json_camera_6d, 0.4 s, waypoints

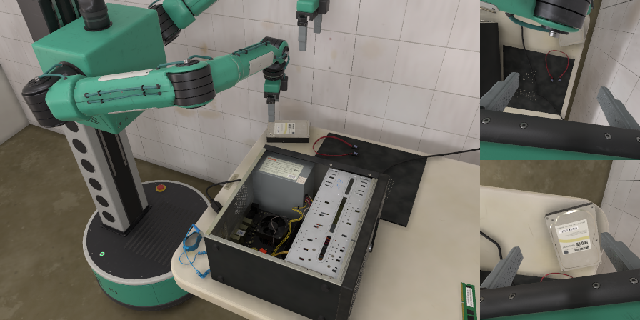R 112 -174 1385, 6 75 66, 17 -66 73, 110. L 200 -350 1183, 6 75 66, 45 -61 65, 110. Camera 915, -7 -75 -66
{"right": {"position": [0.112, -0.174, 1.385], "rotation": [-0.983, -0.074, 0.167, 0.174, -0.656, 0.734], "gripper": 0.110}, "left": {"position": [0.200, -0.350, 1.183], "rotation": [-0.888, -0.258, 0.380, 0.455, -0.609, 0.650], "gripper": 0.110}}

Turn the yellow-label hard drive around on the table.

{"right": {"position": [0.124, -0.188, 1.398], "rotation": [-0.993, -0.015, 0.118, 0.098, -0.662, 0.743], "gripper": 0.110}, "left": {"position": [0.200, -0.350, 1.183], "rotation": [-0.888, -0.257, 0.380, 0.455, -0.610, 0.649], "gripper": 0.110}}
